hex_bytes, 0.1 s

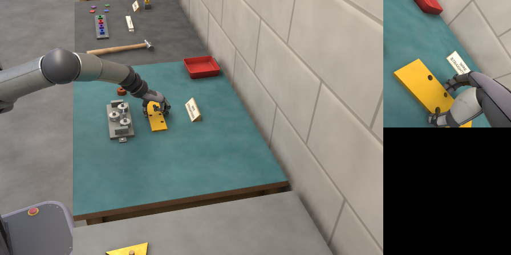R -117 818 1162, 1 100 0, 97 -1 24, 48, tips 12 7 104, 20 67 105, 5 67 105, -8 34 53. Base. Camera 830, 1 60 80, 100 -1 0

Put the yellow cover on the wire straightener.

7FD7FC7AF80080080099980081B7FF8077EF8078017E48048008017EE800800800
